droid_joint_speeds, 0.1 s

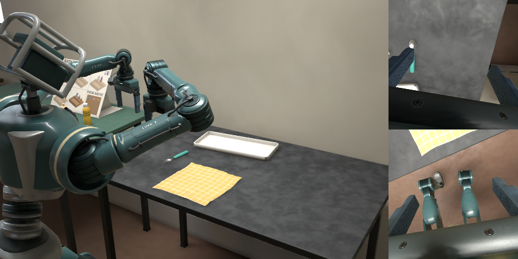R joints 113 34 -89 105 -68 98 -107, 401 -107 1061, 0 0 -100, 0 -100 0, 110. L joints 104 41 -90 78 -81 101 -142, 533 251 1029, 0 0 -100, 0 100 0, 110. Torso joints 339. Base. Camera -480 -1169 1620, 65 66 -38, 70 -71 -3

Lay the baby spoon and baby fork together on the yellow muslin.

[0.01, 0.02, 0.01, 0.03, 0.01, 0.00, 0.01, 0.00, 0.01, 0.01, 0.00, 0.04, 0.00, 0.01, 0.03, 0.00, 0.000, 0.178, 0.072, -0.08]
